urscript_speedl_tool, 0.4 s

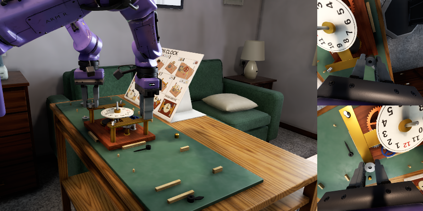R -32 284 818, 0 100 0, -37 0 93, 27. L -233 284 915, 0 100 0, -99 0 -10, 27. Base. Camera 1179, 1 30 95, 100 -3 0

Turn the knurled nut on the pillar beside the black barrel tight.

speedl(in_tool([0.000, 0.000, 0.000, 0.00, 0.01, 2.00]), a=5) # right
rq_move(255) # right
speedl(in_tool([0.001, 0.000, 0.001, 0.00, 0.01, 2.01]), a=5) # left
rq_move(254) # left
set_base([0.000, 0.000, 0.000])
